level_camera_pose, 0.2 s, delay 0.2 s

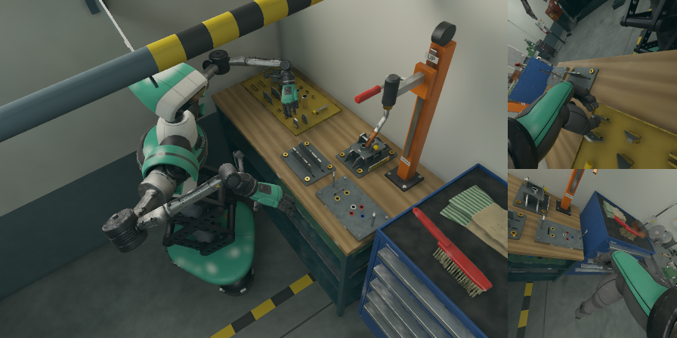R -76 939 631, 0 100 0, 100 0 -1, 96, tips 15 -12 123, 21 106 124, 4 106 125, -13 107 122, -28 104 102. L 6 1124 1290, 11 99 -3, 14 2 99, 16, tips 15 -32 124, 24 -62 125, 6 -63 125, -10 -40 66, -22 -39 60. Base. Camera 1217, -11 76 64, 99 15 0
R481735408500600500600500499096t500500500i500500500m500500500r500500500l500500500 L501781572511599497514502599016t500500500i500500500m500500500r500500500l500500500 B500500500

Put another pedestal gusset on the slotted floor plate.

L499780583508599492568501574016
